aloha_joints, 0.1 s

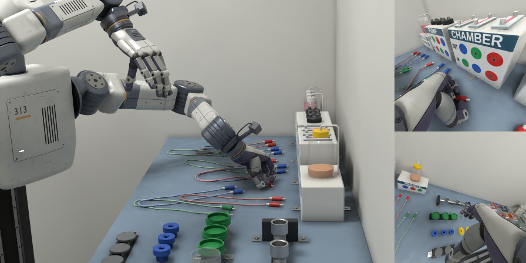R joints 124 8 -79 95 -92 101 -93, 445 77 345, 0 0 -100, 100 0 0, 96, tips 15 -12 123, 21 106 124, 4 106 125, -13 107 122, -28 104 102. L joints 45 75 -58 115 33 -96 143, 498 481 1, 42 5 -91, 11 -99 0, 11, tips 18 -29 106, 17 -65 108, 7 -44 72, -10 -41 63, -21 -40 57. Torso joints 625. Base. Camera 1456 -972 614, -62 74 -25, 78 63 -5
[0.788, 1.301, -1.011, 2.014, 0.576, -1.682, 2.495, 0.11, 0.018, -0.029, 0.106, 0.017, -0.065, 0.108, 0.007, -0.044, 0.072, -0.010, -0.041, 0.063, -0.021, -0.040, 0.057, 2.171, 0.135, -1.378, 1.664, -1.598, 1.761, -1.620, 1.00, 0.015, -0.012, 0.123, 0.021, 0.106, 0.124, 0.004, 0.106, 0.125, -0.013, 0.107, 0.122, -0.028, 0.104, 0.102, 0.625, 0.000, 0.000, 0.000]

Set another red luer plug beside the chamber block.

[0.794, 1.308, -1.004, 2.024, 0.586, -1.692, 2.489, 0.26, 0.016, -0.016, 0.108, 0.015, -0.077, 0.108, 0.006, -0.044, 0.073, -0.010, -0.041, 0.064, -0.021, -0.040, 0.059, 2.171, 0.135, -1.378, 1.664, -1.599, 1.760, -1.620, 1.00, 0.015, -0.012, 0.123, 0.021, 0.106, 0.124, 0.004, 0.106, 0.125, -0.013, 0.107, 0.122, -0.028, 0.104, 0.102, 0.625, 0.000, 0.000, 0.000]
